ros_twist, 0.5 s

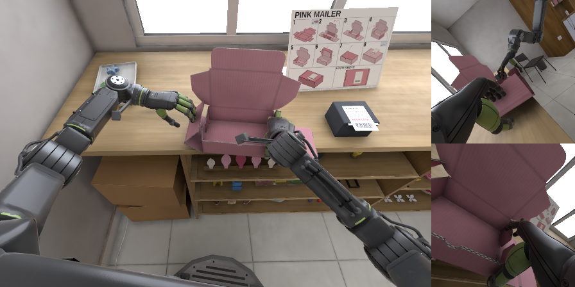R 525 -104 846, 27 -2 -96, 96 -8 27, 96, tips 15 -13 121, 21 110 120, 3 129 113, -12 110 120, -28 107 100. L 544 182 869, 3 -54 -84, -2 84 -54, 51, tips 15 -14 124, 21 -80 125, 4 -80 125, -13 -81 122, -28 -83 110. Base. Head 8 53. Camera 92 12 1369, 60 8 -80, 14 -99 0

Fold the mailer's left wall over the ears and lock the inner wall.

right_twist: {linear: {x: 0.000, y: 0.001, z: -0.001}, angular: {x: 0.00, y: 0.00, z: 0.00}}
right_gripper: {position: 0.096}
right_thumb: {thumb_x: 0.000, thumb_y: 0.000, thumb_z: 0.000}
right_index: {index_x: 0.000, index_y: 0.000, index_z: 0.000}
right_middle: {middle_x: 0.000, middle_y: 0.000, middle_z: 0.000}
right_ring: {ring_x: 0.000, ring_y: 0.000, ring_z: 0.000}
right_little: {little_x: 0.000, little_y: 0.000, little_z: 0.000}
left_twist: {linear: {x: 0.000, y: -0.021, z: -0.002}, angular: {x: -0.10, y: 0.01, z: 0.00}}
left_gripper: {position: 0.043}
left_thumb: {thumb_x: 0.000, thumb_y: -0.009, thumb_z: 0.000}
left_index: {index_x: 0.000, index_y: 0.006, index_z: 0.000}
left_middle: {middle_x: 0.000, middle_y: 0.004, middle_z: 0.000}
left_ring: {ring_x: 0.000, ring_y: 0.000, ring_z: 0.000}
left_little: {little_x: 0.000, little_y: 0.004, little_z: 0.000}
cmd_vel: {linear: {x: 0.000, y: 0.000}, angular: {z: 0.000}}
head: {pan: 0.00, tilt: 0.00}
